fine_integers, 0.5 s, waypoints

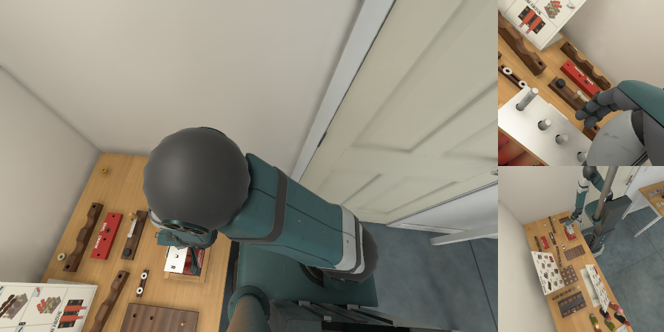R 86 411 175, 2 1 -100, 8 100 1, 72, tips 15 3 124, 24 90 126, 6 89 125. Base. Head 4 64. Camera 2 177 929, 44 3 -90, 6 -100 0
8621,41130,17456,1226,31237,106,7229,1517,254,12430,2370,9026,12559,642,8941,12529,0,0,0,649,11099

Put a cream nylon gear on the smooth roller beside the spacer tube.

8632,41155,19350,1250,31212,103,7022,1517,443,12430,2348,8949,12562,637,8977,12522,-18,0,-6,639,11096
